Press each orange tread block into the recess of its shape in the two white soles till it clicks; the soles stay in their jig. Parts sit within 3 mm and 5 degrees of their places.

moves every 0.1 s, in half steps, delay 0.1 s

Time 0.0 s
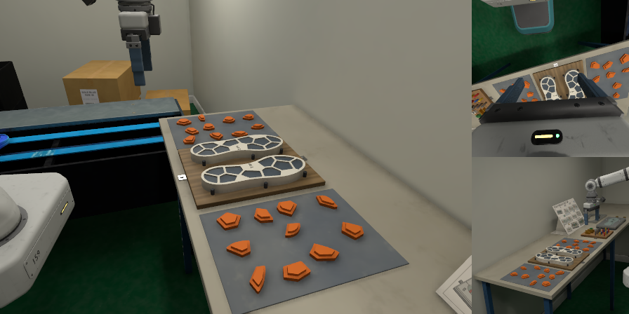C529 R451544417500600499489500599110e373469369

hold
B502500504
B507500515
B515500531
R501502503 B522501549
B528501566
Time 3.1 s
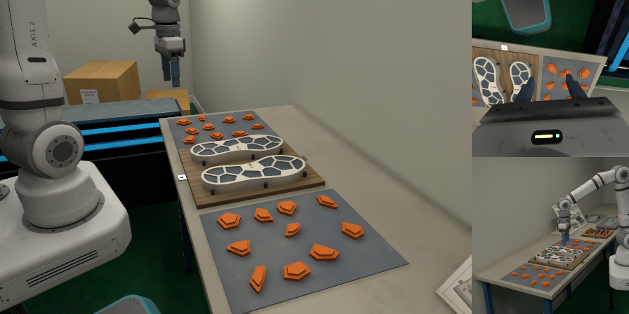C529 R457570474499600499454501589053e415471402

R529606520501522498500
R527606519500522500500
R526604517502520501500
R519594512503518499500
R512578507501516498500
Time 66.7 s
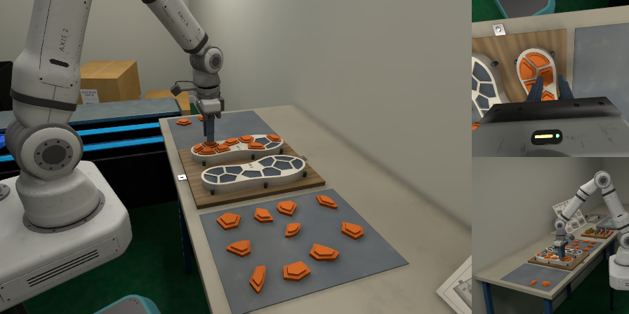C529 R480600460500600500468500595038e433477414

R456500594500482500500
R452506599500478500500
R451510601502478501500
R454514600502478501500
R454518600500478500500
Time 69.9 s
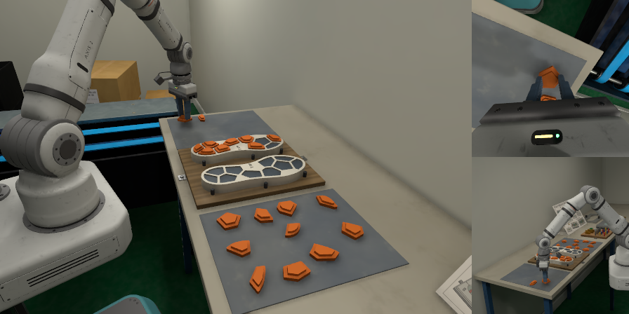C529 R457606515500600500428500569032e429491444

R573452441499462497500
R582462436499456497500
R585472433499456497500
R588482432499456497500
R587486429497456497500
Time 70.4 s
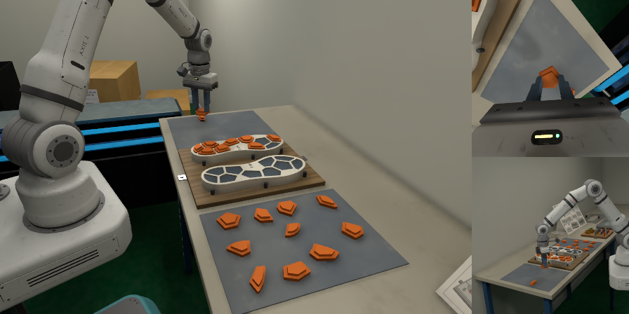C529 R475596500501600500409501542032e434486434

R586492431497456497500
R588496432497456497500
R590500431498456495500
R588504430498456495500
R586508431498456495500
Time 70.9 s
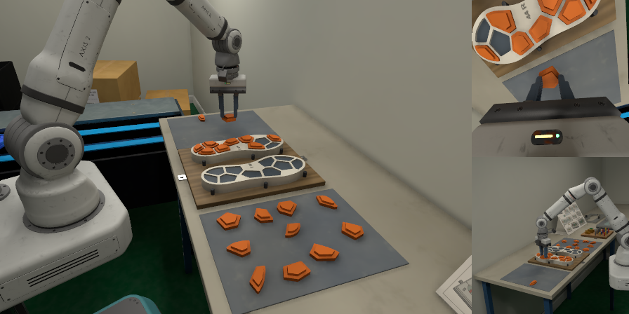C529 R502594479504600499400504497032e445485424

R585512433496456494500
R575518442496460494500
R560522453497468497500
R540522471497478497500
R521522485497486497500
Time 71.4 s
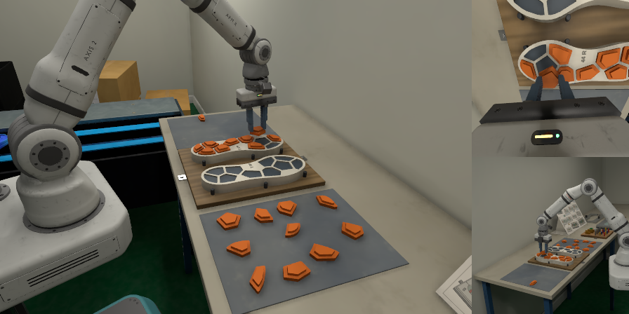C529 R521599464507600499408506462032e454488420

R507512494
R501504496500498500500
hold
hold
R499506502
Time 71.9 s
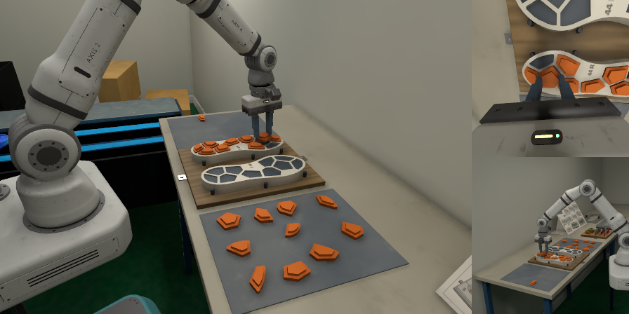C529 R523601462508600499409507458033e455489420

R500512500
R500512500500498500500
R500508500
R494504500
R491504501
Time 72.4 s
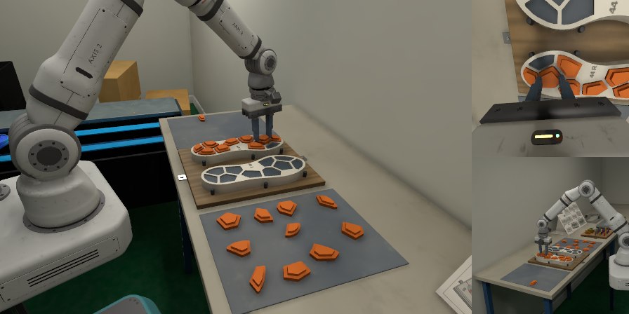C529 R523604463508600499410507457033e456490421

R494504500501500507500
R497506501501500513500
R500516500501502513500
R503522499501502509500
R503528499500500504500
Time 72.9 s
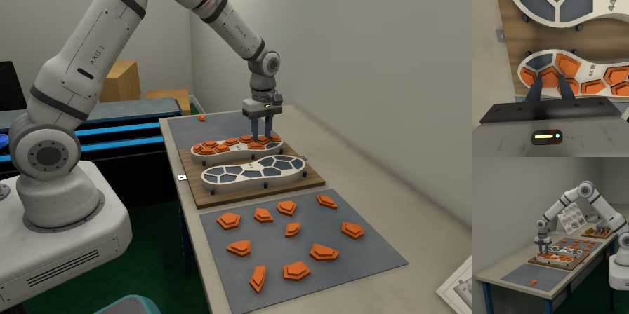C529 R522605463501600500409501458033e459492422

R503536499
R503538499
R503534499
R503522499
R503508499
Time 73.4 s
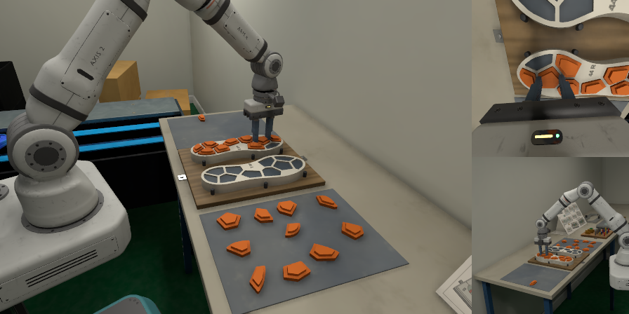C529 R522605463500600500409500458033e460492422

R503498499
R503492499
hold
hold
hold
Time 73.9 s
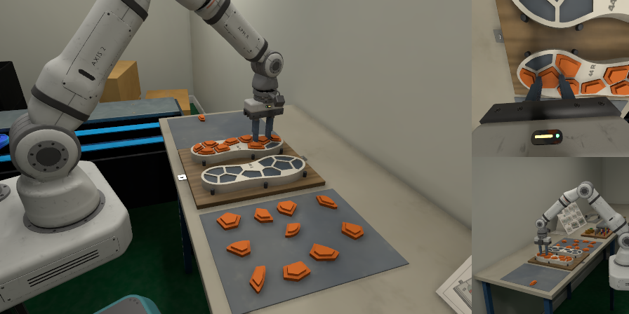C529 R522605463499600500409499458033e459492421

hold
R503496499500500500510
R503498499500500500506
hold
R500498500
R499496502
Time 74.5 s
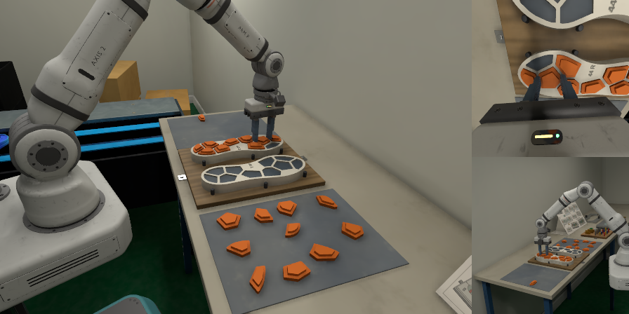C529 R523604463499600500409499458039e459492421

R495486507
R488476514500500500488
R472474532
R458478552500502500500
R443486572
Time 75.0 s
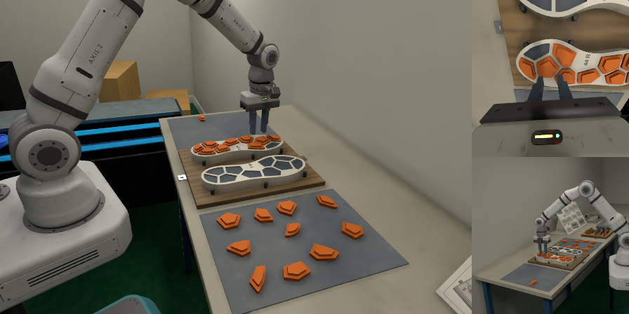C529 R517599470499600500409499458027e455490423

R432494583500502500500
R428502588500502500500
R428508588500504500500
R428512588
R428512588
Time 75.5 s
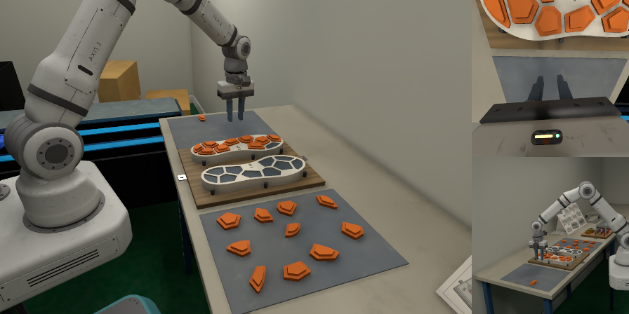C529 R498600493500600499408500460027e447491434

R428516588502502501500
R428518588502504501500
R430520588
R431522586500502500500
R440522575500502500500
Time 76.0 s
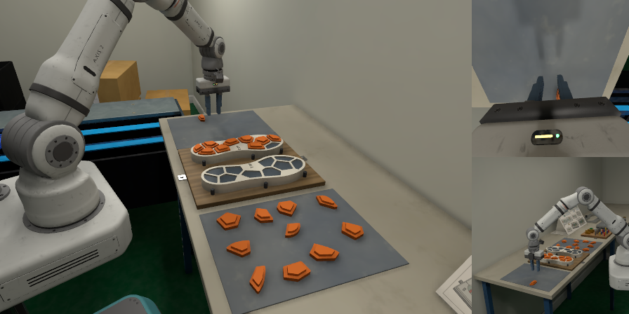C529 R479605517500600499407500462027e440498448

R449518562502502501500
R466516542
R479512526
R490506513
R497502503
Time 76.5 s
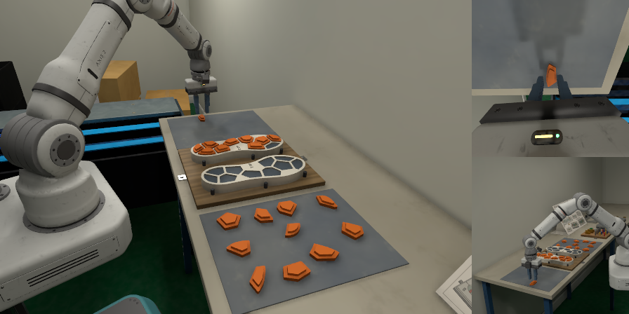C529 R471609528500600500407500463027e437503455

hold
hold
R500510500500502500500
R501518498
R501518498
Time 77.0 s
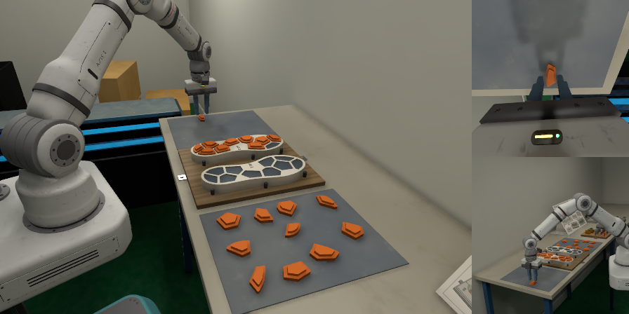C529 R471611528500600500407500464027e437504455

R500514500500500500483
hold
R500504500
hold
hold
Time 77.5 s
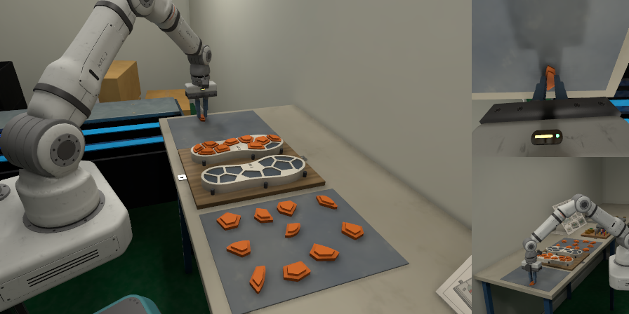C529 R471613528500600500407500464014e438505456

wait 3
R501486496
R506470491
R517454479500508500500
R530446463500518500500
R550448440499528502500
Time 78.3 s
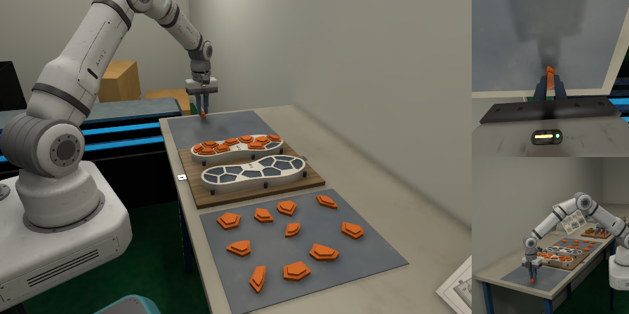C529 R473606524500600500405500468014e438499451

R563456424499534502500
R571466414499538502500
R572474412497538501500
R574482411497538501500
R574490411497538501500
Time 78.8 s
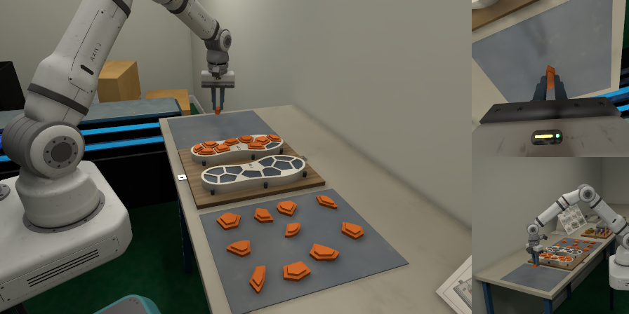C529 R491596503498600500400498501014e444491436

R574494411497538501500
R574496411497538503500
R574498411497540503500
R574502411497540503500
R574508411497538503500
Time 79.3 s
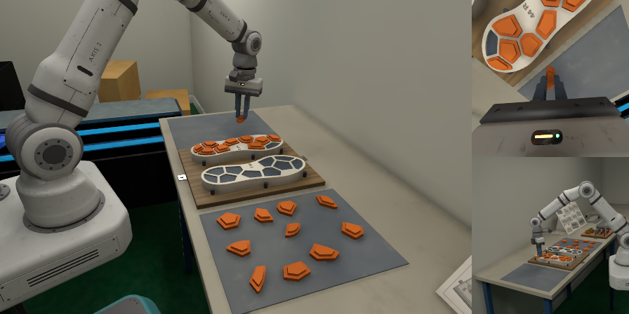C529 R509595481496600499406496534014e451490428

R572512412497536503500
R563516424497534503500
R551518438497528503500
R536518458497520501500
R520518476497512501500
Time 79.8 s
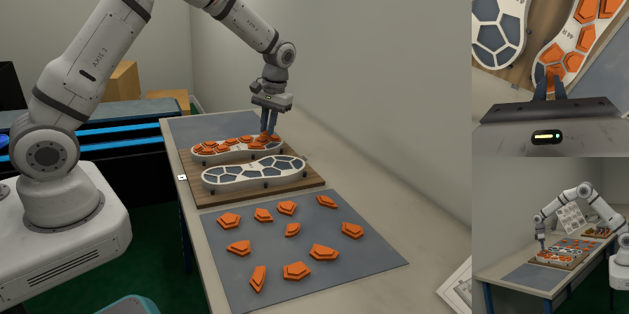C529 R528599458491600498423495564014e463494419

R508510490
R501504496
hold
hold
R500506500
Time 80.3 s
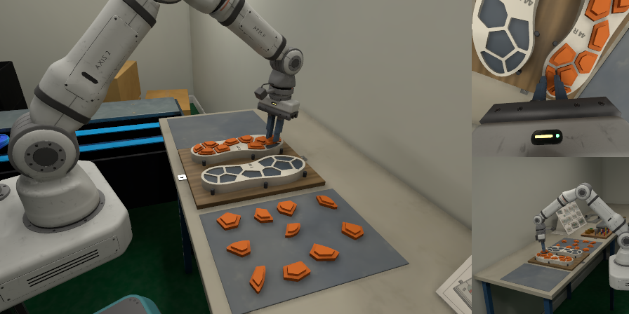C529 R530601456491600498425495566015e465495419

R500512500
R500512500
R500508500
R504504500
R508504501501502498500
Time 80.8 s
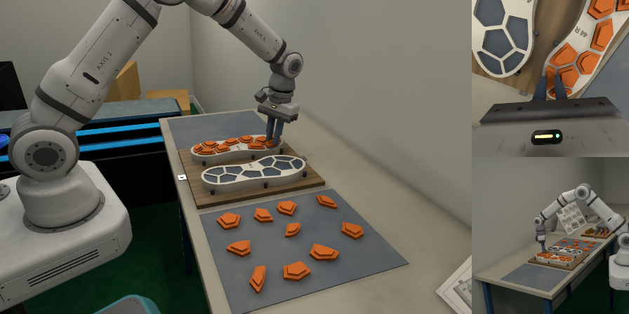C529 R530604456491600498425495566015e466496419

R506504502503502493500
R502506501503500486500
R500514500503498486500
R499522497501500492500
R499530497
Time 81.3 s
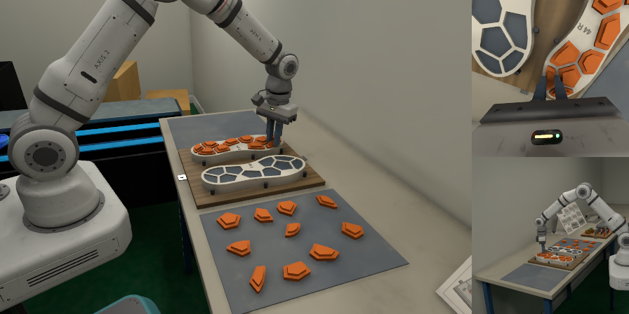C529 R530605456500600500426499567015e463494419

R499538497
R501536498
R501534498497498501500
R501522498
R501508498
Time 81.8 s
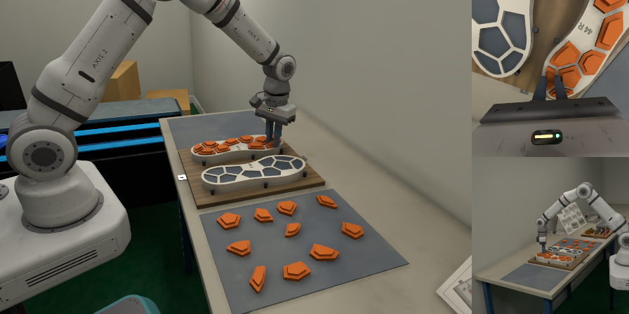C529 R530605456500600501426500567015e463494419

R501498498
R501492498
hold
R501492498
hold
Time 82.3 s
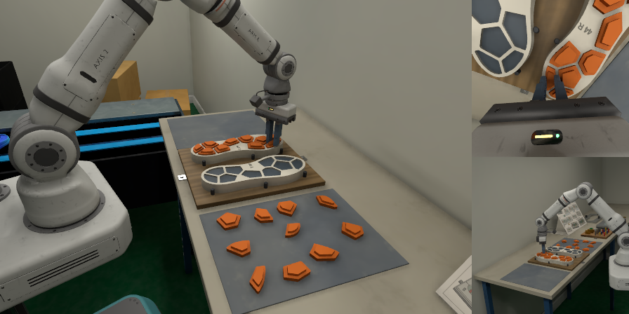C529 R530604456499600500425500567015e463494419

hold
R501498498
R501500498501500498510
R501500498500500500506
hold
hold
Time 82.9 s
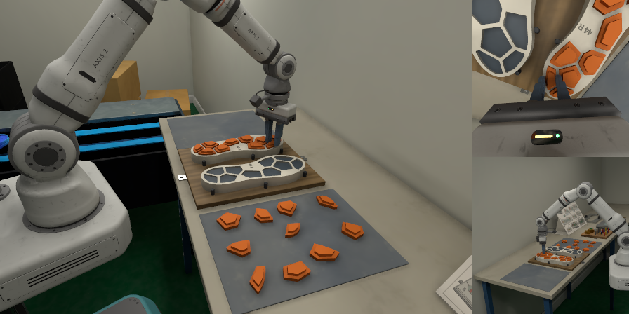C529 R530604456499600500425500567021e463494419

R498498499
R499488493
R500478483500502500523
R501476460501506498500
R501478438501512498500
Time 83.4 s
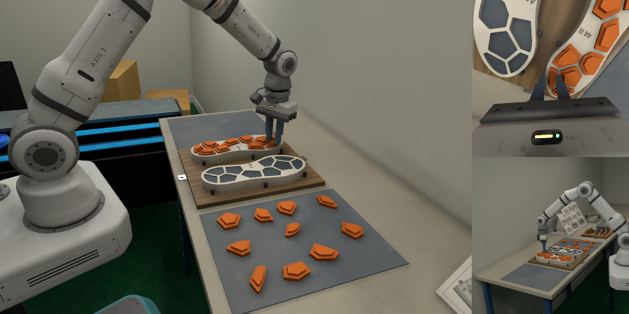C529 R530601452500600500427500568026e461491415

R501486416500520500500
R503496400499526502500
R504504394499528502500
R504508394500528500500
R503512396498528499500
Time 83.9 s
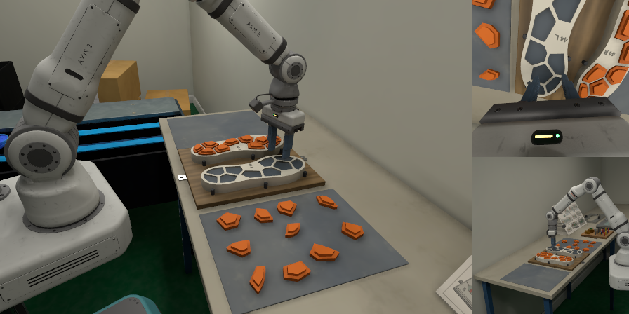C529 R531600426500600501444499583044e459486403

R503514396498530499500
R505518396500530500500
R504522398500528500500
R503524411497524501500
R500522429497520501500
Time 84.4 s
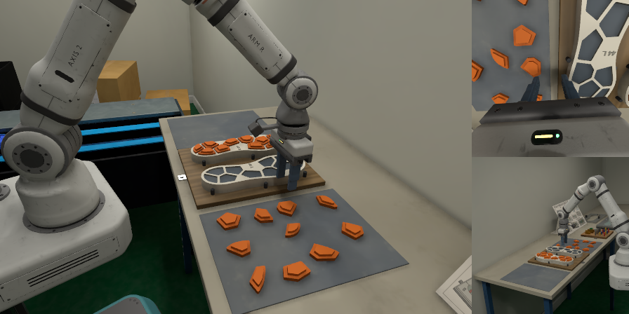C529 R532605398499600500468500595044e462486392

R502520451498514499500
R501516470500510500500
R499510487
hold
hold
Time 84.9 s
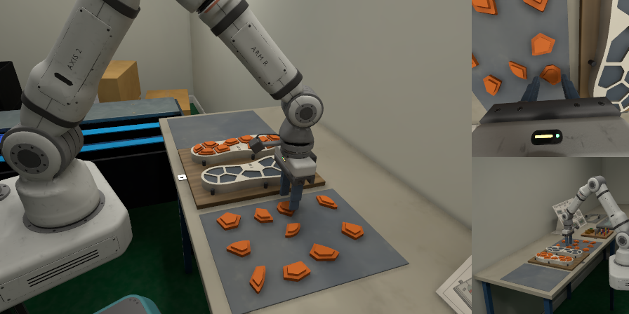C529 R532609391499600500476500597044e464487388

hold
R500510500
R500520500
R500520500
R500514500500498500483
R500508500
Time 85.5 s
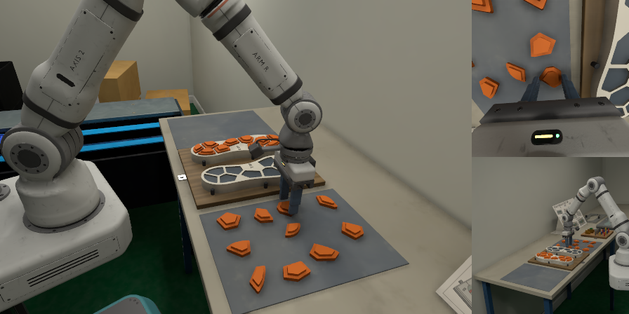C529 R532612391499600500475500597044e466489389

R500504500
hold
hold
hold
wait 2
R499490502
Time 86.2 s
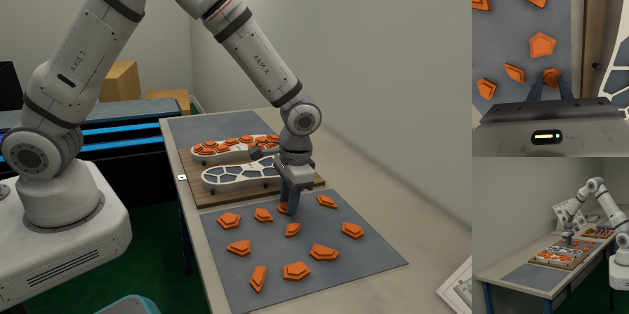C529 R532613391499600500475500597031e466489389

R499478504500504500500
R497464514501516498500
R493456527501532498500
R486456546502552501500
R484462562504566500500
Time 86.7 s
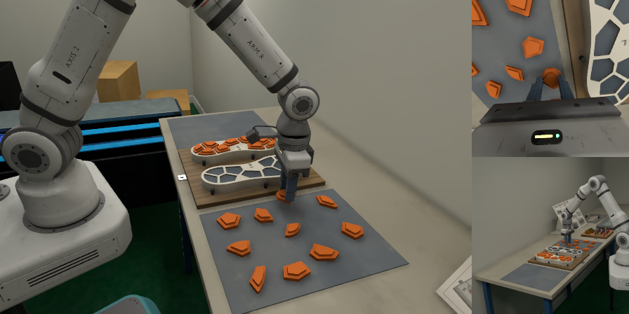C529 R530604397500600501499499600031e460485391

R481474574506572500500
R480482576509572499500
R481492568509564499500
R485500554508554501500
R491506539506538500500
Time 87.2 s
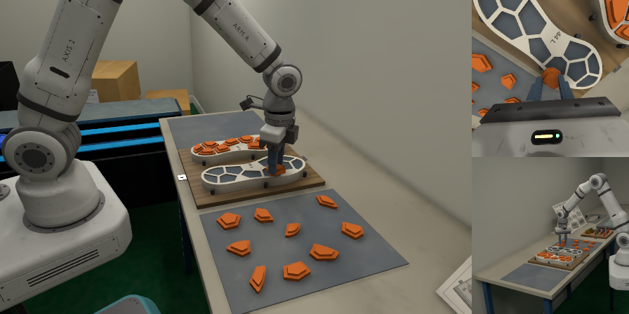C529 R526600415502600506557494582031e454482397

R495508524504524500500
R496504511
R499502504502504501500
R500500500
hold
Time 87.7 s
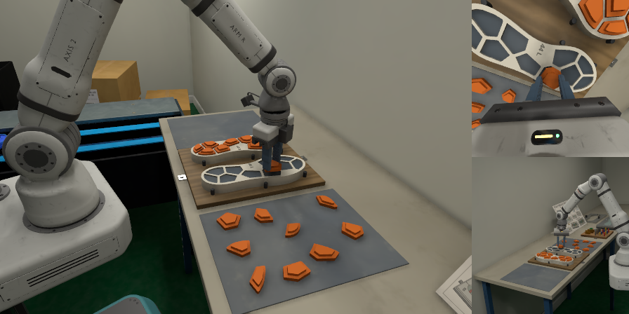C529 R525601419503600508566492575032e454482398

hold
hold
R500506500
R500512500
R500512500
R501508498
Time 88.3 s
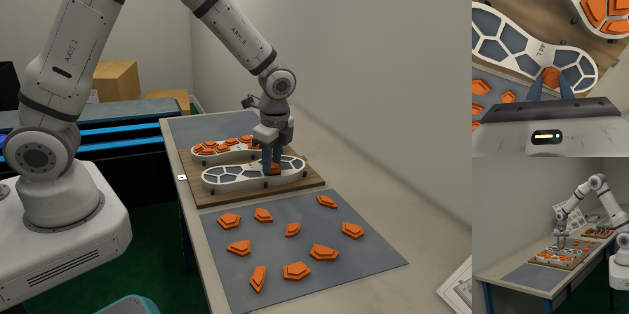C529 R525603419503600508566492575033e455483398

R498504495
R497502492
R498502495495498502500
R500506500487498506500
R501514503487500506500
